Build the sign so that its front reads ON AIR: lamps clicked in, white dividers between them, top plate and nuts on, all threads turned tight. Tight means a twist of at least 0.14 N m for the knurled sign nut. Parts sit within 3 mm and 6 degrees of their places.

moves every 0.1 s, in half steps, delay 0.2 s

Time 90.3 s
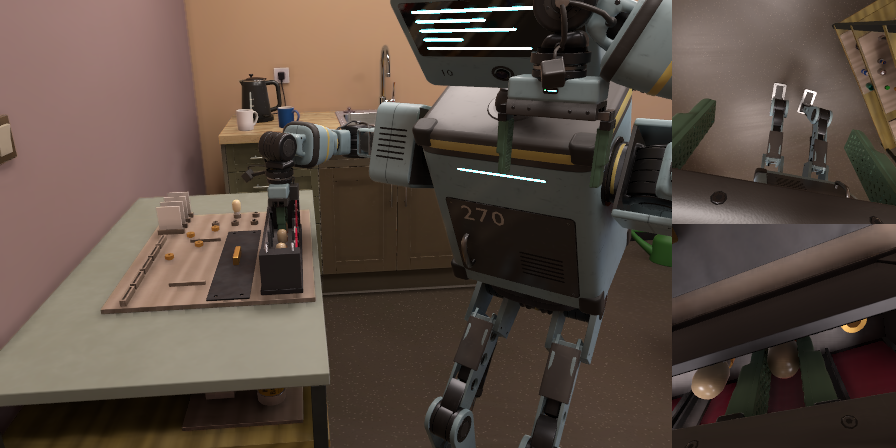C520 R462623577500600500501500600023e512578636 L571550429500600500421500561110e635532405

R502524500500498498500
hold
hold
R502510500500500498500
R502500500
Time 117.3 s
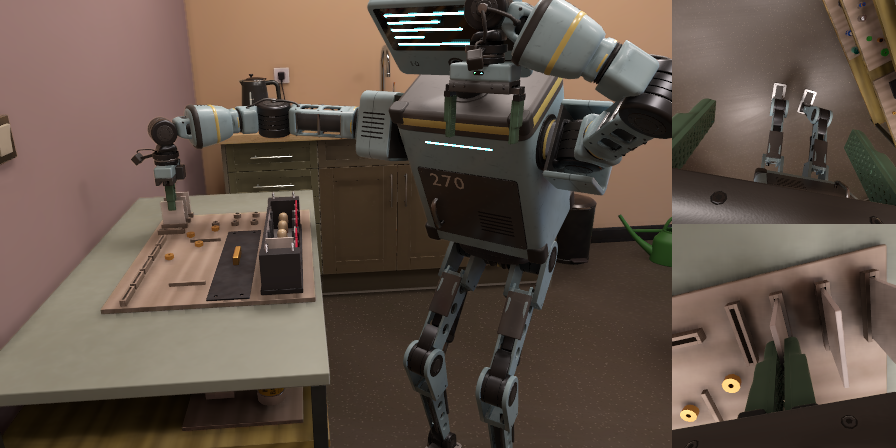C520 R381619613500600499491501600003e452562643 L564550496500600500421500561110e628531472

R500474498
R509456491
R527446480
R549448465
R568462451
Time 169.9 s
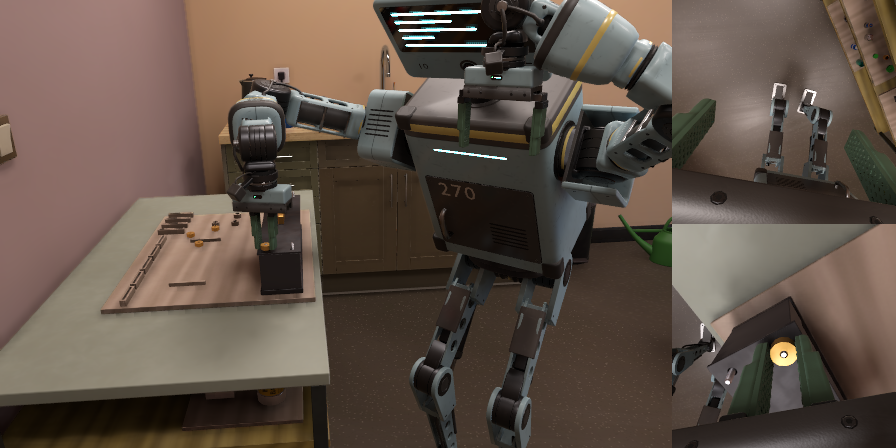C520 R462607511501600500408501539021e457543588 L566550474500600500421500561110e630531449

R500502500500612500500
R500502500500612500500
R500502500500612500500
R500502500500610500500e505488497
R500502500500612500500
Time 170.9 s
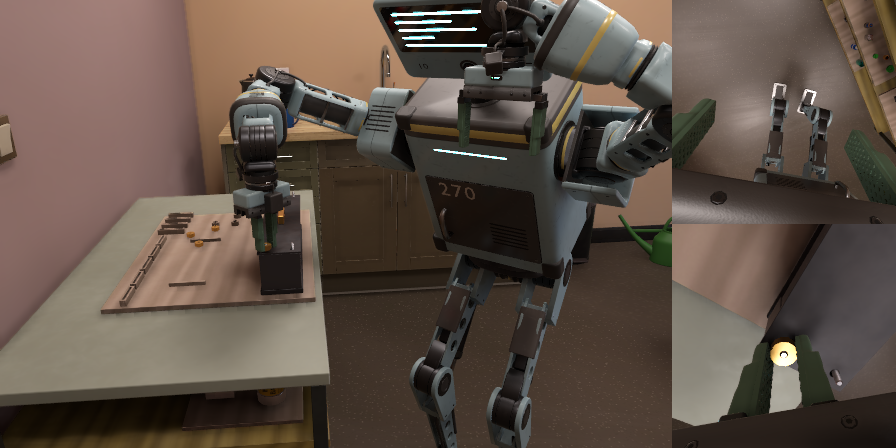C520 R462607511500600500580500560021e460536587 L566550474500600500421500561110e630532449

hold
R500502500500502500500
hold
hold
R500502502500498500510
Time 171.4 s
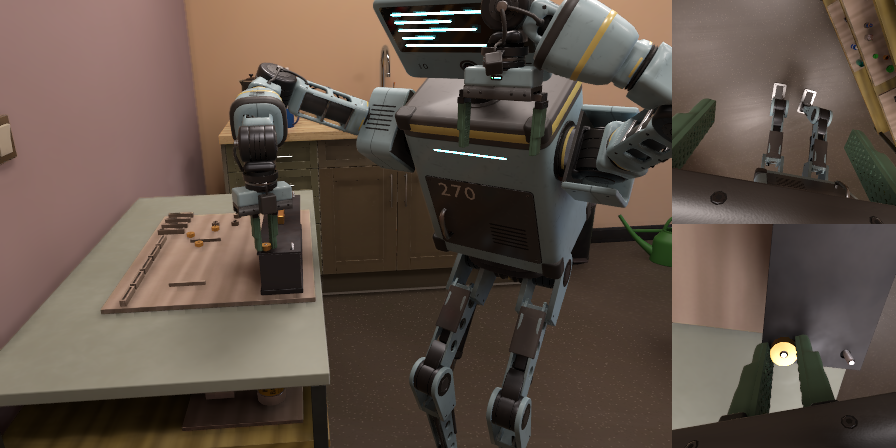C520 R462607511500600500590500543021e460535587 L566550474500600500421500561110e630532449

R500502502500498500506
hold
hold
R500498498500474500500
R500500498500430500500
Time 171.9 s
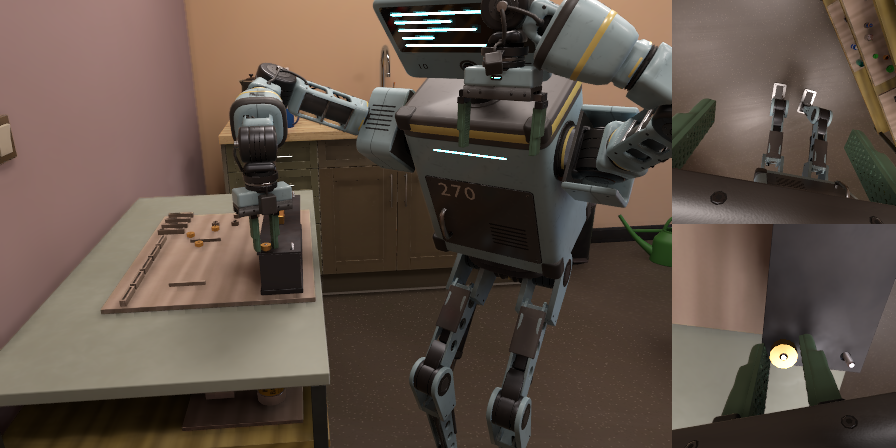C520 R462608511500600500590500544027e460535587 L566550474500600500421500561110e630532449

R500500500500400500500
R500500500500390500500e491520505
R500500500500388500500
R500500500500388500500
R500500500500388500500
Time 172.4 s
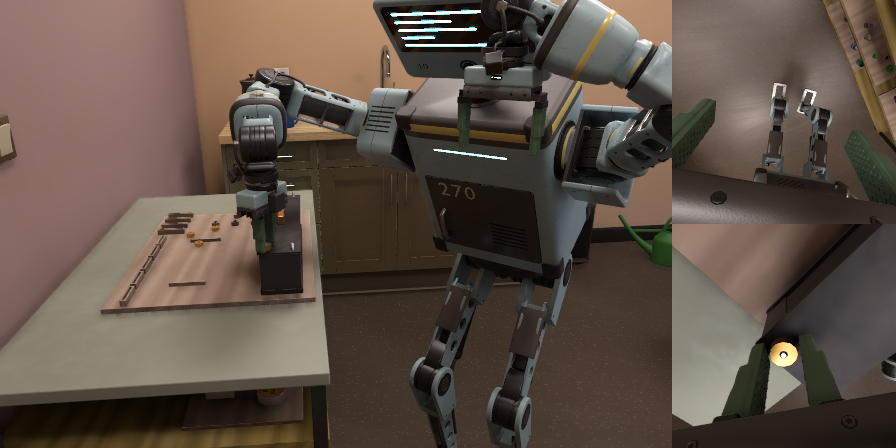C520 R462608511500600500525500597027e458539588 L566550474500600500421500561110e630531449

R500500500500388500500e494518503
R500500500500390500500
R500500500500388500500
R500500500500388500500e496512499
R500500500502388500500
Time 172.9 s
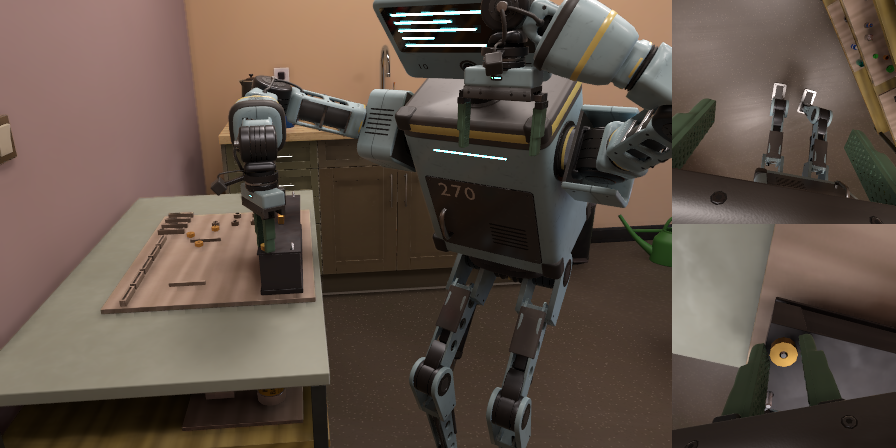C520 R462607511500600500429501571027e457542588 L566550474500600500421500561110e630532449

R500500500502388500500
R500500500500388500500e496514501
R500500500500388500500
R500502500500390500500
R500500500500388500500e496514501
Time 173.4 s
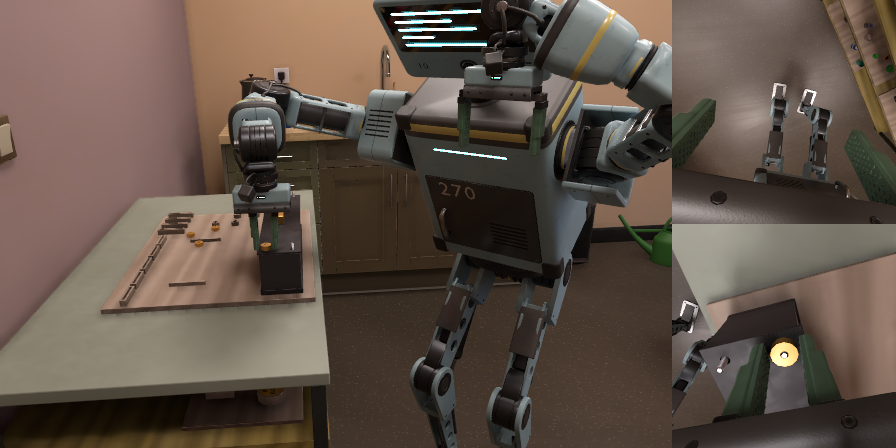C520 R462607511500600500404501474027e456545588 L566550474500600500421500561110e630531449

R500500500500388500500
R498500500500388500500
R500502500500388500500
R500500500500388500500e498510500
R500500500500390500500
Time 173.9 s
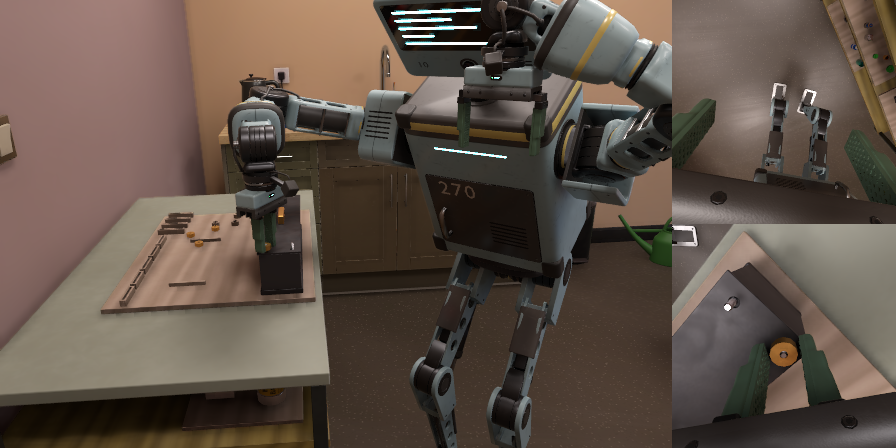C520 R462607511500600500475500403027e456547589 L566550474500600500421500561110e630531449

R500500500500390500500e498510500
R500498500500388500500
R500500500500386500500e498510502
R500500500500388500500
R500502500500414500500
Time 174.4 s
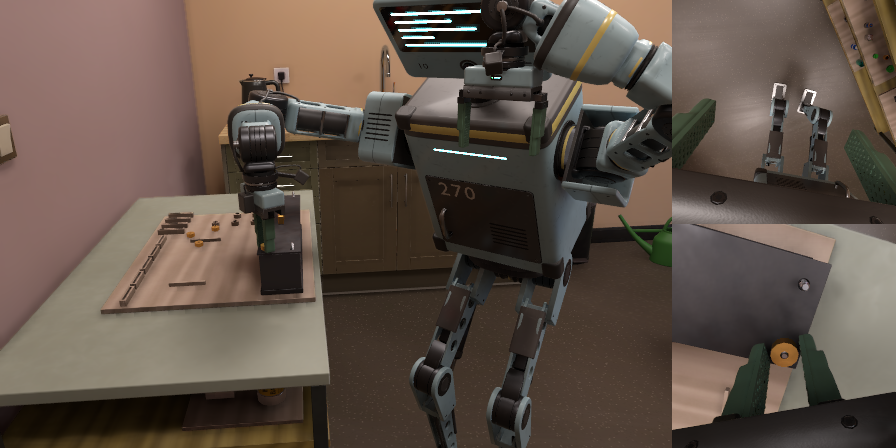C520 R462607511500600500572500430027e455550589 L566550474500600500421500561110e630531449

R500500500500458500500
hold
hold
R500500500500500500473
hold
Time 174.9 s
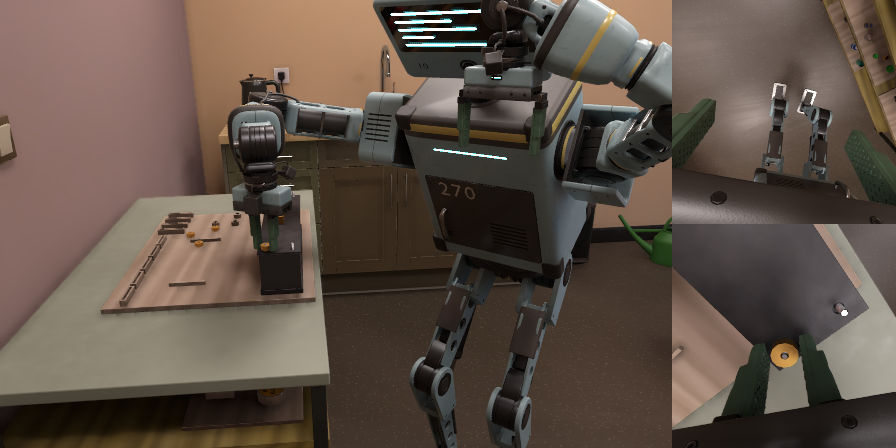C520 R462608511500600500593500463027e455551589 L566550474500600500421500561110e630531449

hold
hold
R500500500500526500500e500502500
R500500500500570500500
R500500500500600500500e500498500
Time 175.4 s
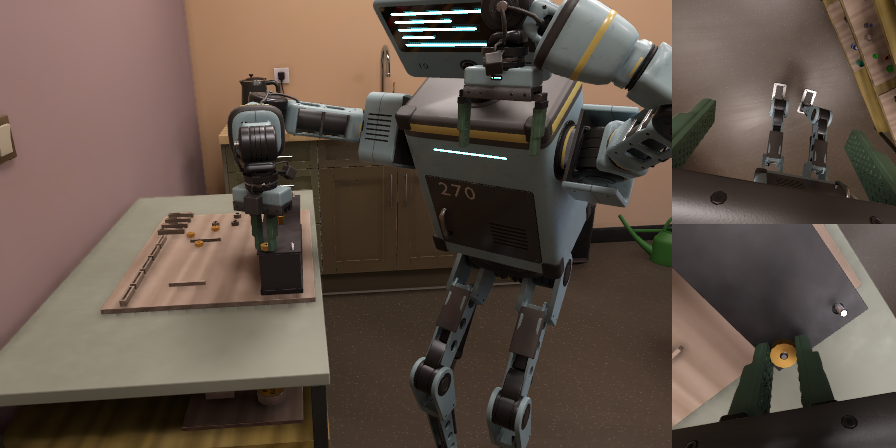C520 R462608511501600500590500456020e455551589 L566550474500600500421500561110e630532449

R500500500500610500500
R500500500500612500500
R500500500500612500500e502492502
R500500500500612500500
R500500500500612500500
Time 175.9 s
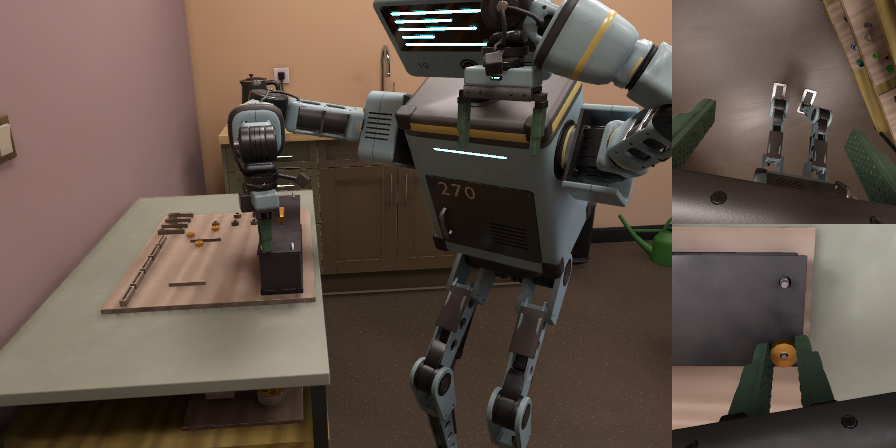C520 R462608511501600500512500401020e455549589 L566550474500600500421500561110e630532449

R500500500500612500500e502492502
R500500500500612500500
R500500500500612500500e502492500
R500500500500610500500
R500500502500612500500e502492502
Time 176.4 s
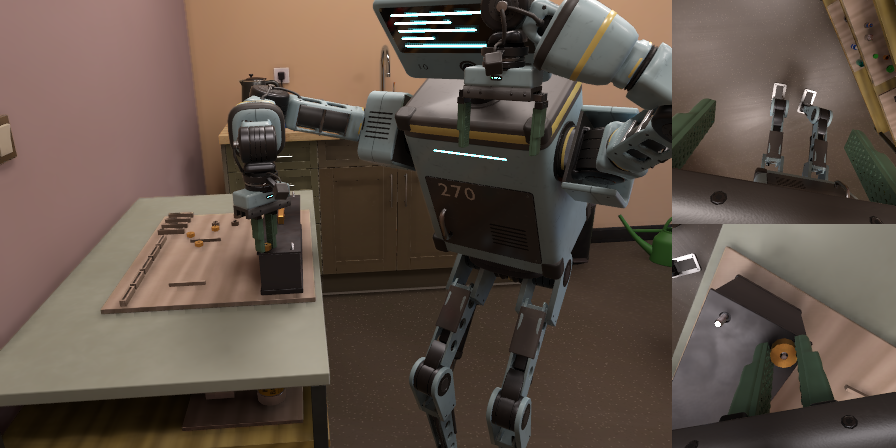C520 R462608511501600500420501440020e456546588 L566550474500600500421500561110e630532449

R500500502500614500500
R500500502500610500500
R500500500500610500500e502492498
R500500500500612500500
R500500500500614500500
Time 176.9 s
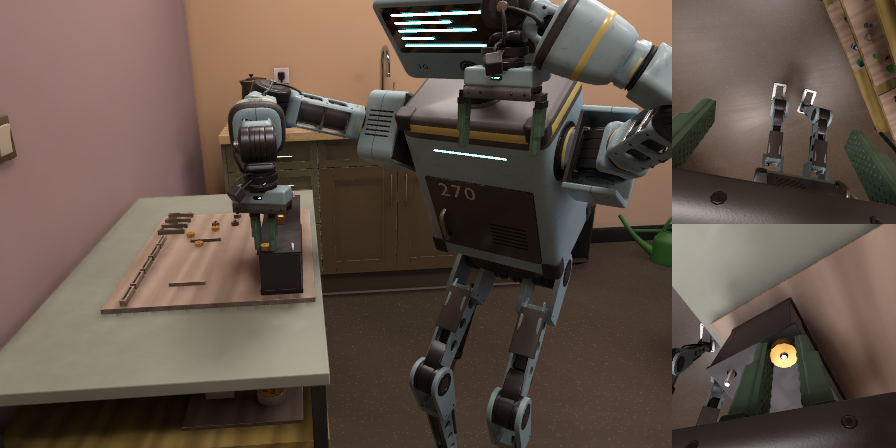C520 R462608511501600500408501539020e457544588 L566550474500600500421500561110e630532449

R500500502500612500500e502492498
R500500502500610500500
R500500500500612500500
R500500500500612500500
R500500500500612500500e504490499
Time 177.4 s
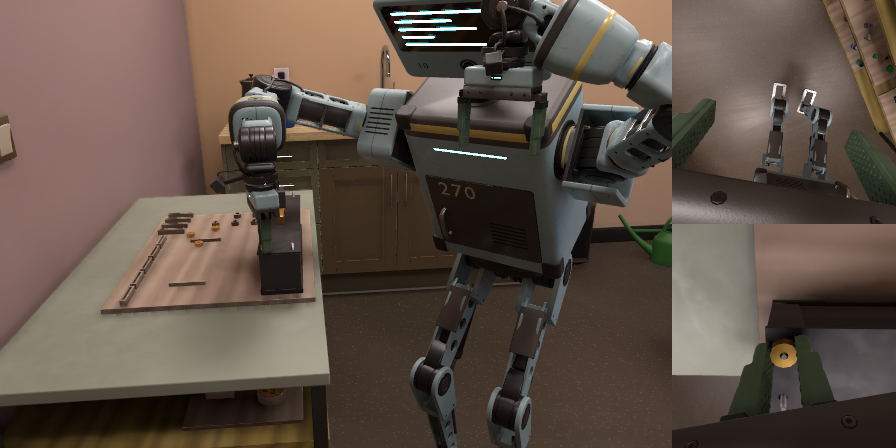C520 R462608511500600500488500599020e458540588 L566550474500600500421500561110e630531449

R500500500500612500500
R500500500500586500500
R500500500500544500500
hold
hold
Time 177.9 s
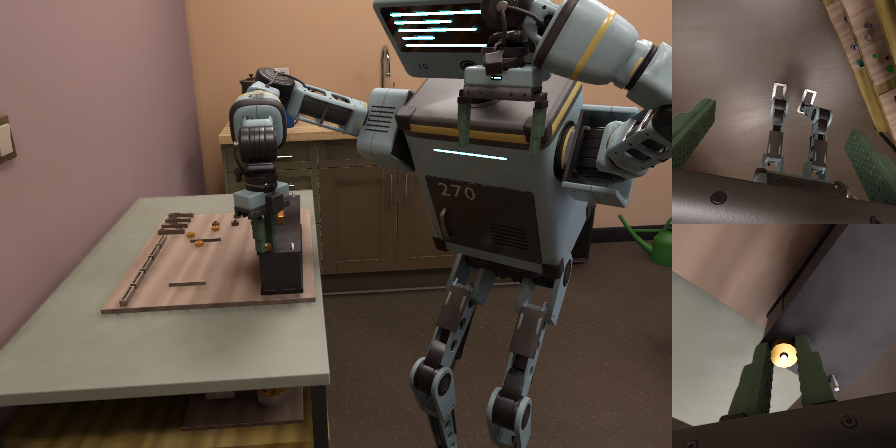C520 R462608511500600500563500578021e459537587 L566550474500600500421500561110e630532449

R500500500500544500504
R500500500500580500500
R500500500500560500500
hold
R500498500500504500500
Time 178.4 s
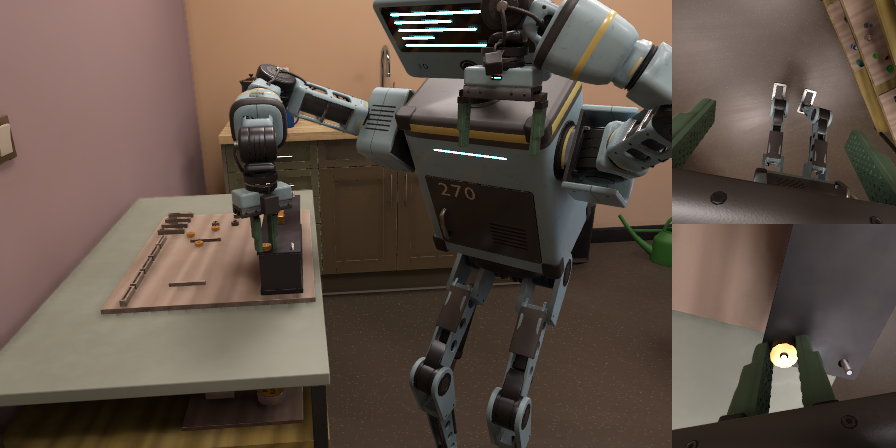C520 R462608511500600500588500548021e460535587 L566550474500600500421500561110e630532449

hold
hold
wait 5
R500498500500500500510
hold
hold
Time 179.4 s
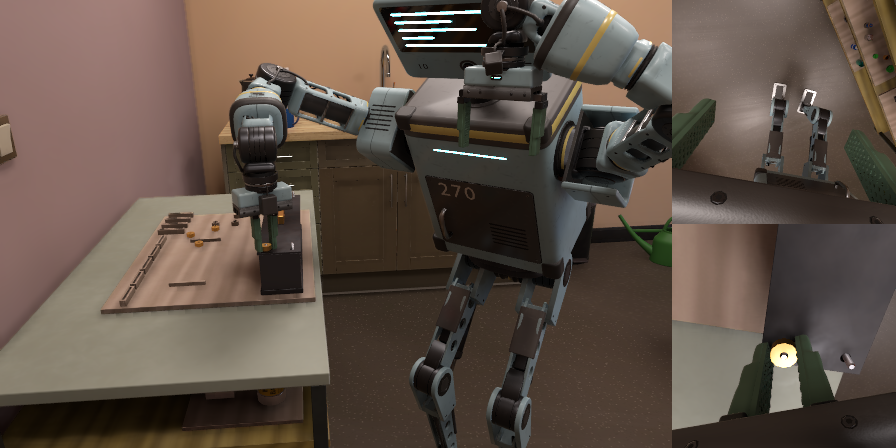C520 R462608511500600500588499547023e460535587 L566550474500600500421500561110e630532449

hold
R500490500
R500472500
R490464513500488500500e497496520
R473468533500466500500e490506541
R456486556500444500505
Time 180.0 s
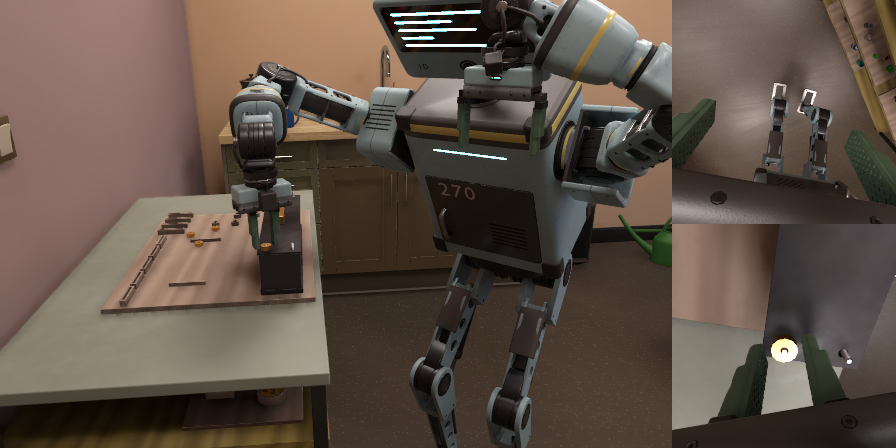C520 R462604511500600500588500548031e460534589 L566550474500600500421500561110e630531449

R442506571500428500500
R435520578500420498500
R434526580500416500500
R434530580500416500500
R434530582502416500500e495542566
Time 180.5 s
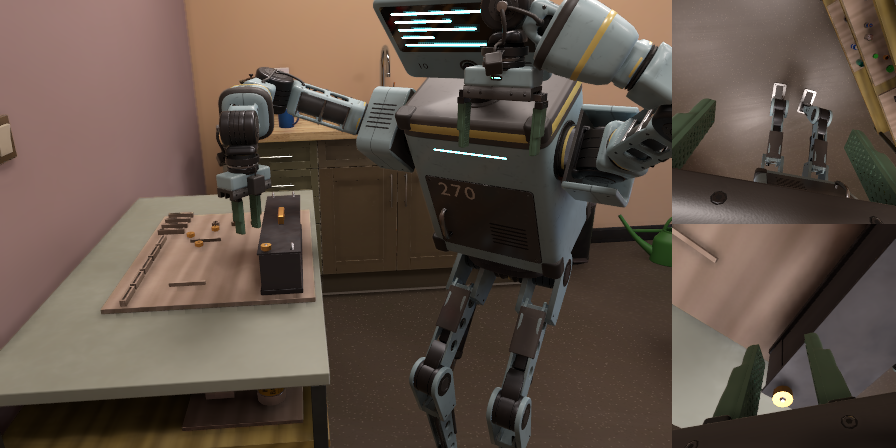C520 R448603528501600500545500589036e456541607 L566550474500600500421500561110e630532449

R434528582502416500500e499542564
R434528580500416500500e504538561
R434528580500416500500
R434530580500416500500
R435528578500416500500
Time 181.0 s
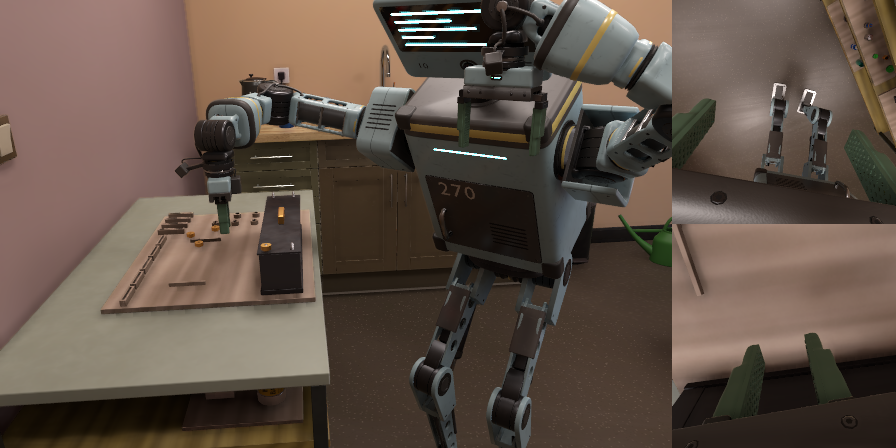C520 R430611550501600500469501595036e457552624 L566550474500600500421500561110e630532449

R434528580502416502500
R437528578502418502500
R439528572500424500500
R454530556500440500500
R475534531500466500500
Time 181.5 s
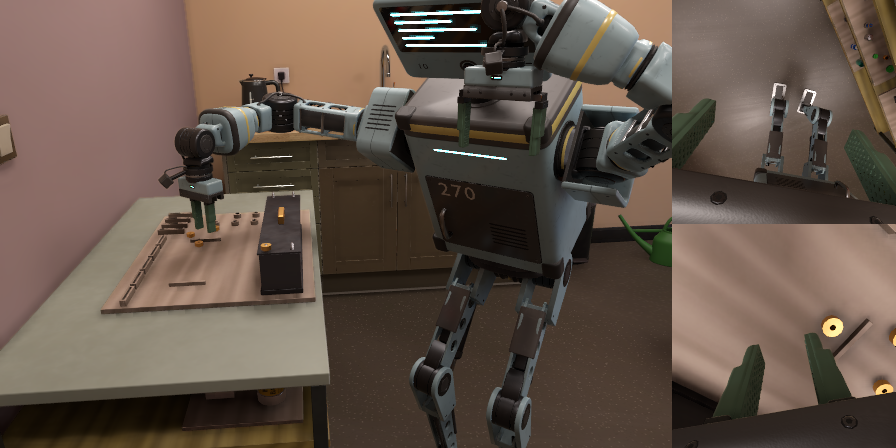C520 R412619571501600500412501547036e459557633 L566550474500600500421500561110e630532449

R490526511500486502500
hold
R500502500
hold
hold
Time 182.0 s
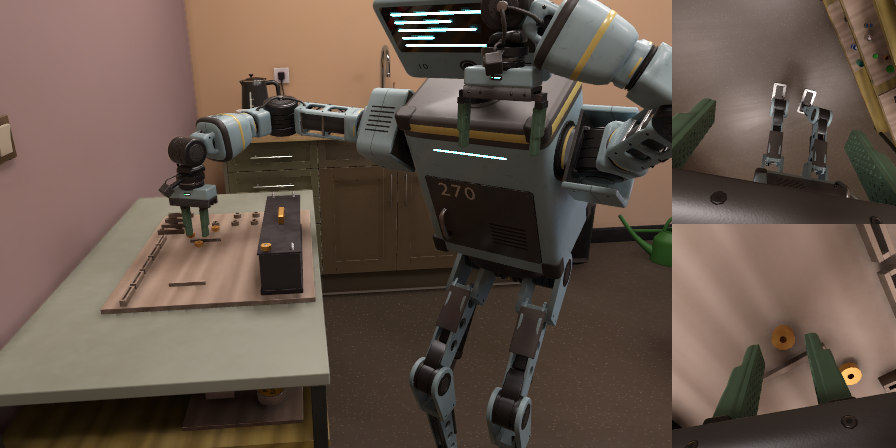C520 R407625577500600500403500526036e459559634 L566550474500600500421500561110e630532449

hold
hold
R500502498
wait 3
R500506502500486500500
R500512502500472500500
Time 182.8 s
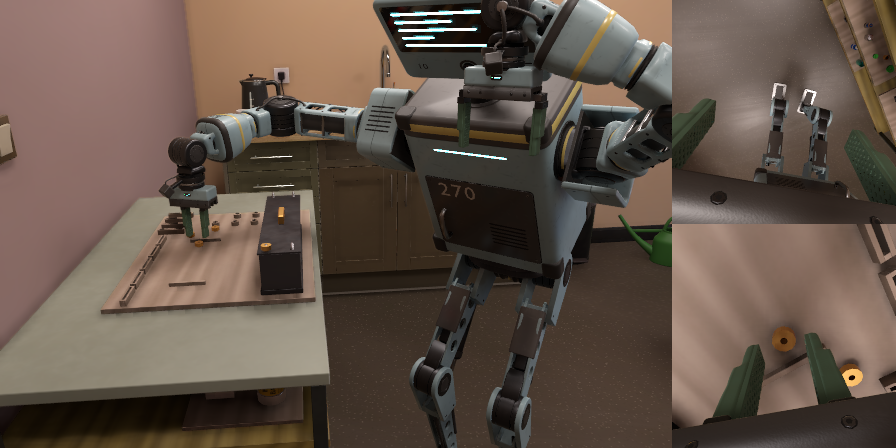C520 R407625577500600500403500526036e459559634 L566550474500600500421500561110e630532449

R500520502500468500500
R500522500500474500500
R500522500500484500500
R500518500500494500464
R500510500
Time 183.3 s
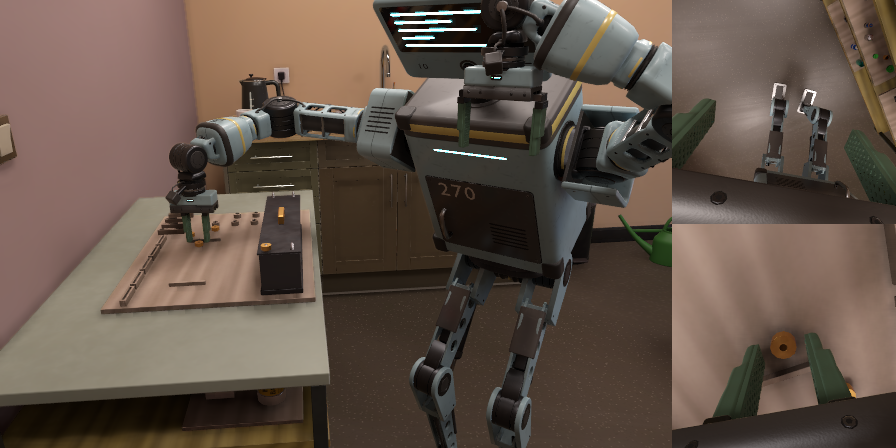C520 R407630578500600500400500503036e458560633 L566550474500600500421500561110e630532449

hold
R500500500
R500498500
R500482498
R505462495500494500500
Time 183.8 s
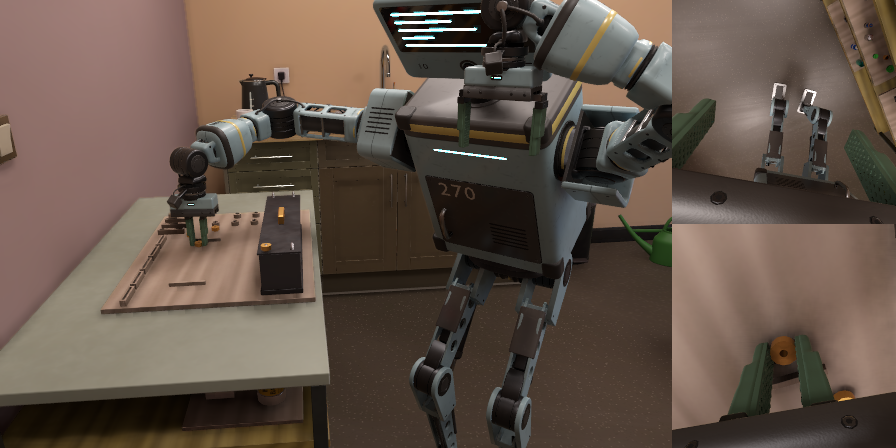C520 R407631578500600500400500503020e458560633 L566550474500600500421500561110e630532449

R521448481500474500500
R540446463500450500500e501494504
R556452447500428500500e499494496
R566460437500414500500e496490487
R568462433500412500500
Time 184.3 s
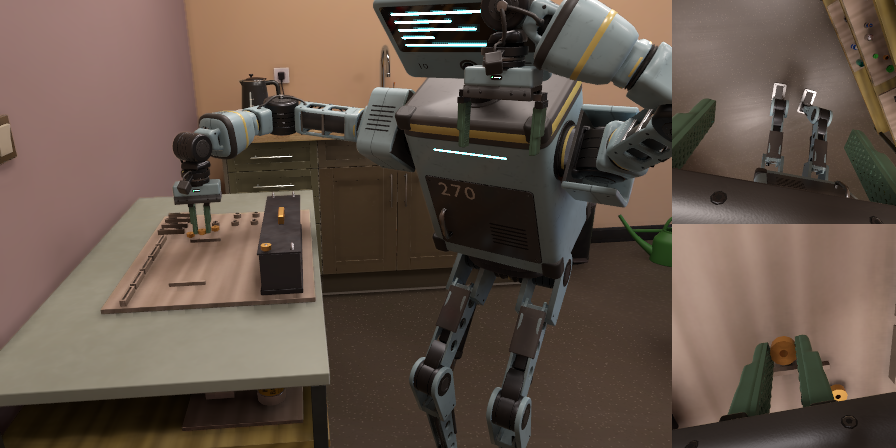C520 R415619570500600499405500469020e459558634 L566550474500600500421500561110e630531449

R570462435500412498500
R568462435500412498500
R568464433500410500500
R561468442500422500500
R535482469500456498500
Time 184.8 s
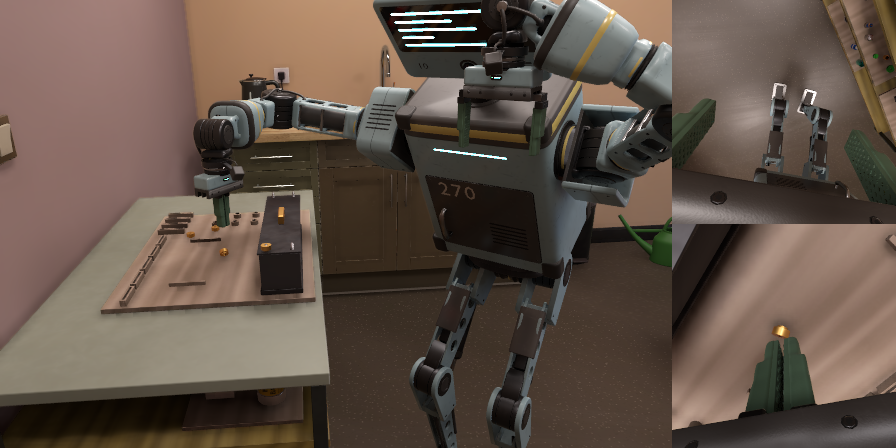C520 R433609552500600500460500408000e457552626 L566550474500600500421500561110e630531449

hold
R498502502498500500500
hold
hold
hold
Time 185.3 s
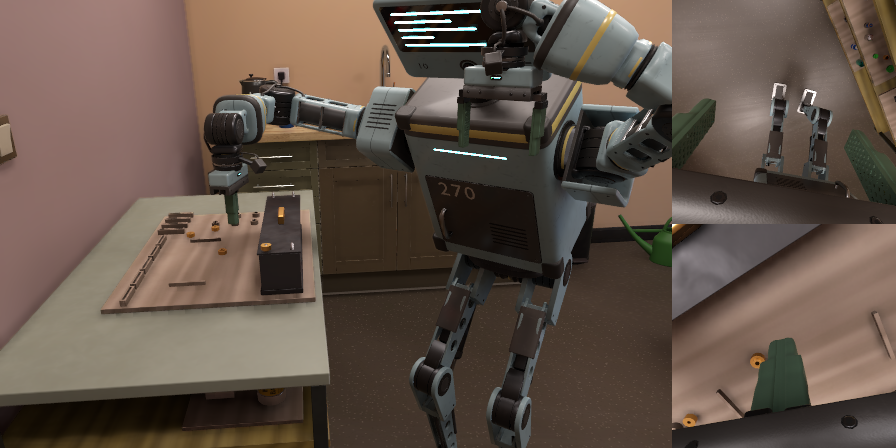C520 R438606549500600499479499402000e457550624 L566550474500600500421500561110e630531449

R493508507510518503536
R488516516521536507500
R485518522527546508500
R483518522527550508500
R483520524529552510500
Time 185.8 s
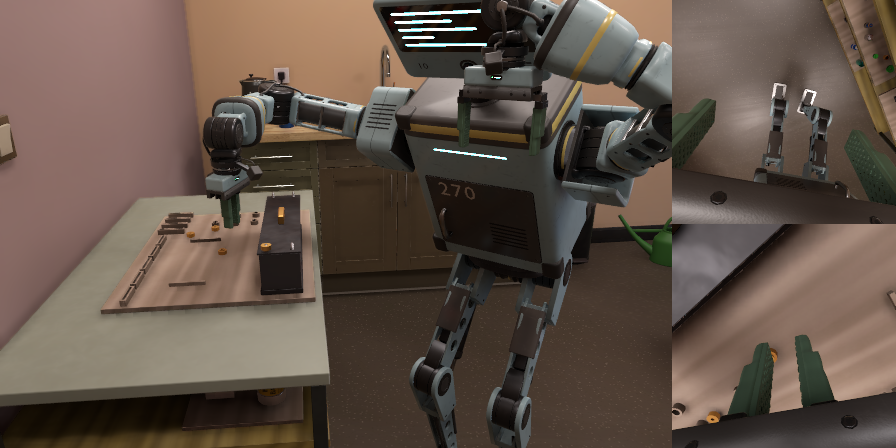C520 R435609551497599513458510410035e456548619 L566550474500600500421500561110e630531449

R483520524529552512500
R483518522528550516500
R483518522530550518500
R483518524529550520500e496508457
R484518524529548522500e496510455
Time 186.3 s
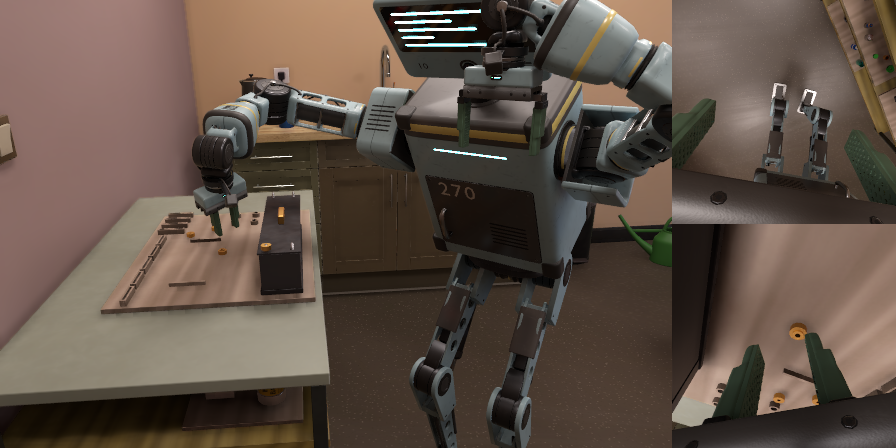C520 R431614557498592540419522445036e455546607 L566550474500600500421500561110e630531449

R485518522529544526500
R485516520528544528500
R485520520528544528500
R485524518527540526500
R490530515520526517500
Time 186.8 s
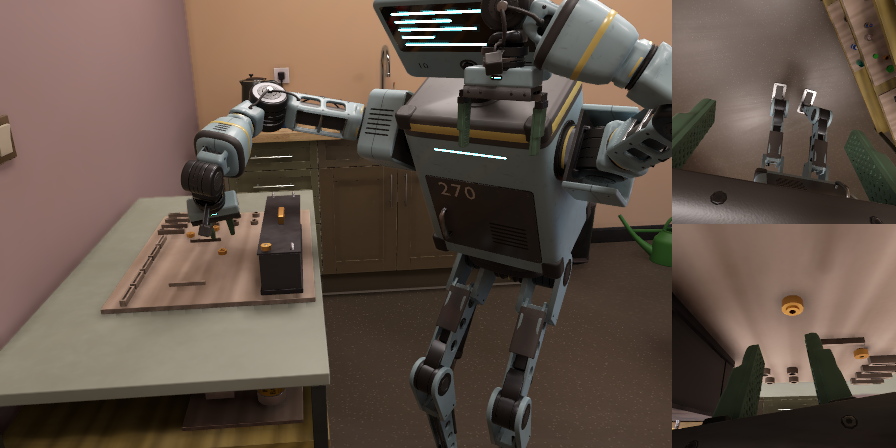C520 R427619563501577563401509490036e455549595 L566550474500600500421500561110e630531449

R495530507511514510500
R498518502
R500506500
hold
hold
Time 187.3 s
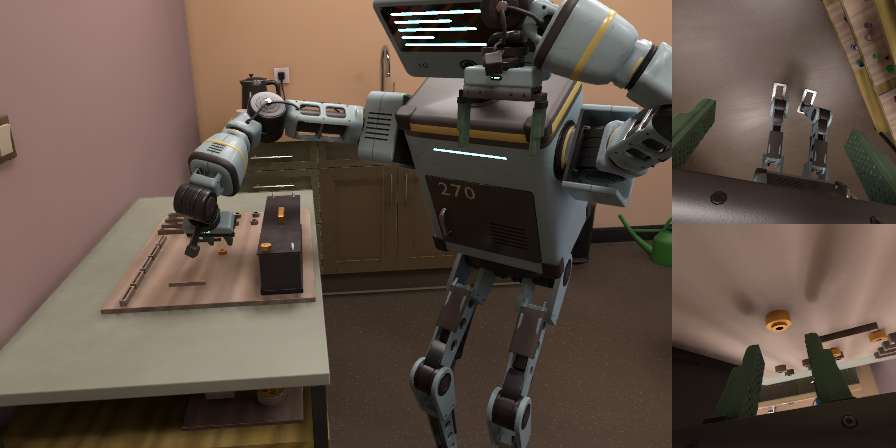C520 R425625565503571571400500504036e455553589 L566550474500600500421500561110e630531449

R500512500
R502524500
R502528500500498500500
R500522500500498500464
R500512500
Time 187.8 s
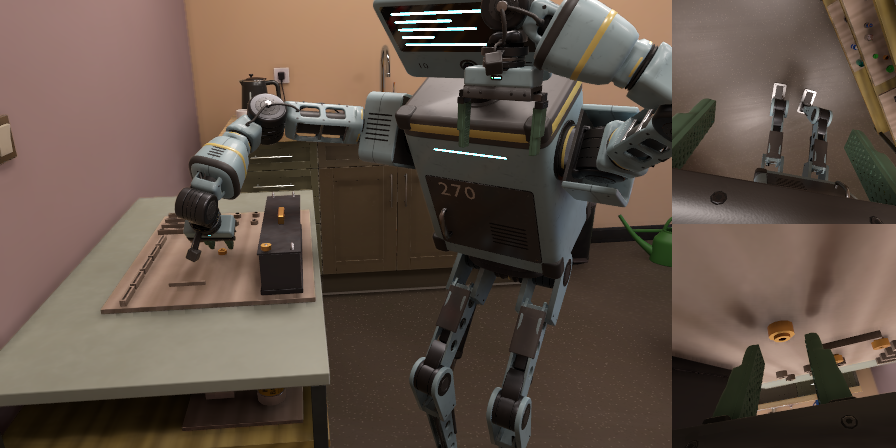C520 R425629565503571571400500504036e454554588 L566550474500600500421500561110e630531449

hold
hold
R500500500496500499500
R500494500486500500500
R500488502472500500500
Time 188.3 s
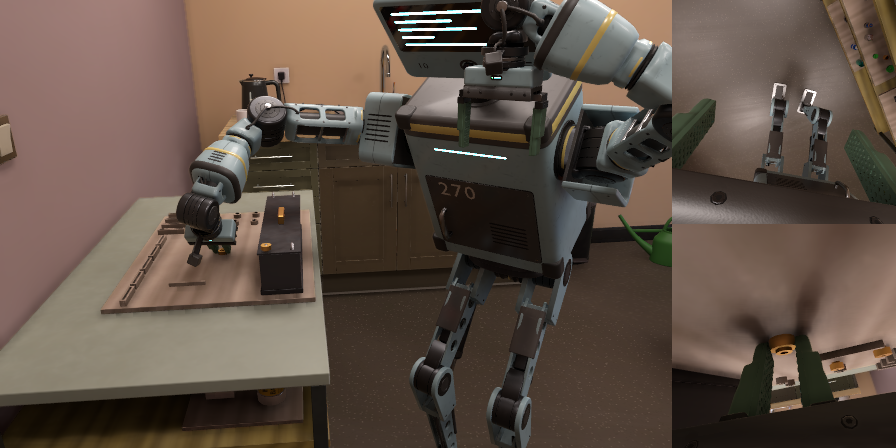C520 R425630565502571570400500503020e454555588 L566550474500600500421500561110e630531449

R500490502455500502500
R500496500441500502500
R500500500435500501500
R500500500435500501500
R500500498435500501500
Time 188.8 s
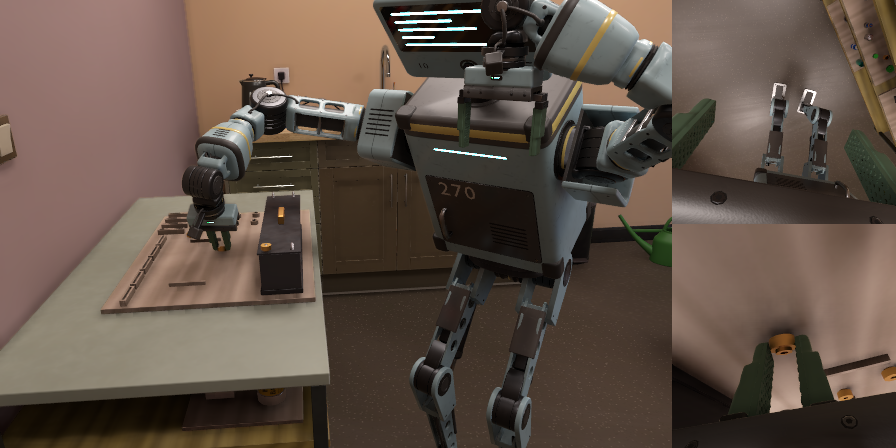C520 R425629566501594533400500503020e454552614 L566550474500600500421500561110e630531449

R500500498435500503500
R500500500435500503500
R500500500435500501500
R500500500437500501500
R500500500437500501500
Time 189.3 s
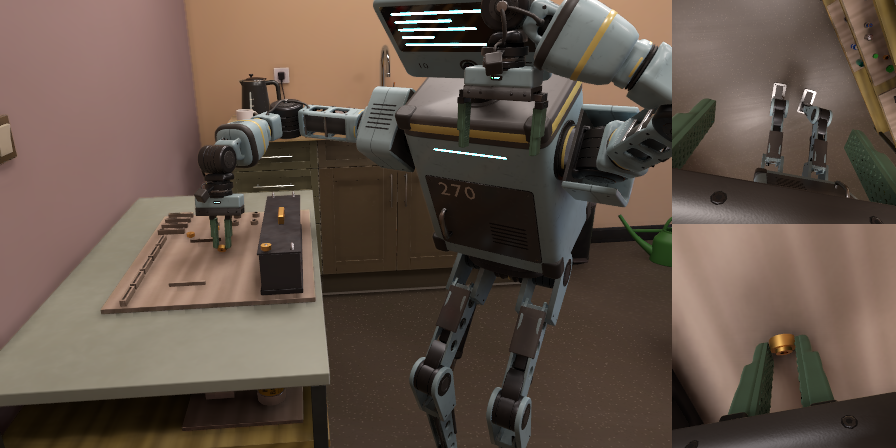C520 R425628565499596473400500503020e465566646 L566550474500600500421500561110e630531449

R500500500439500502500e554550562
R500504502445500502500
R500508502465502501500
R498510500486500500514
R500510500498500500500
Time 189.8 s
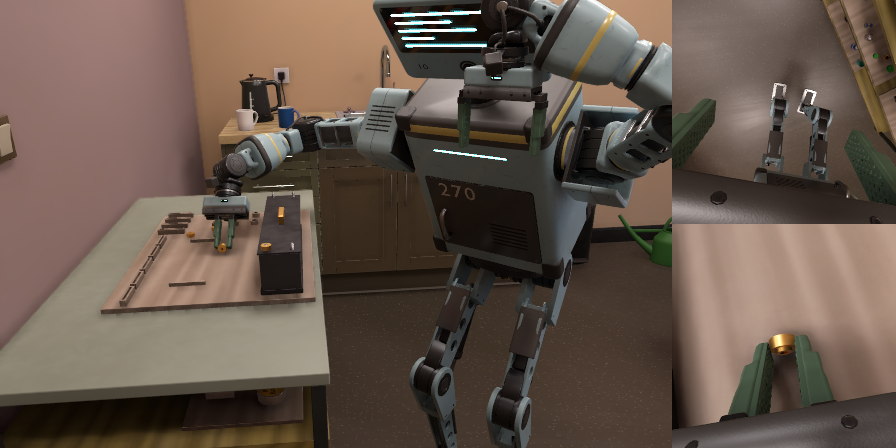C520 R425629566497571430400500504020e477579661 L566550474500600500421500561110e630532449

R500504500500500500500
hold
R500498500502500500500
R500492498512500500500
R500486498526500500500
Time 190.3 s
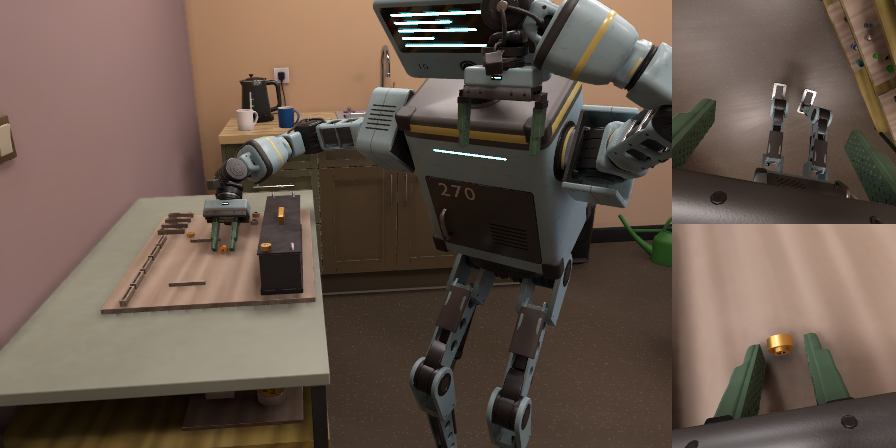C520 R425630566498571429400500503034e477579661 L566550474500600500421500561110e630532449

R500488498545500498500
R500494498561500496500
R500496498569500498500
R500496498569500498500
R498496498569500498500
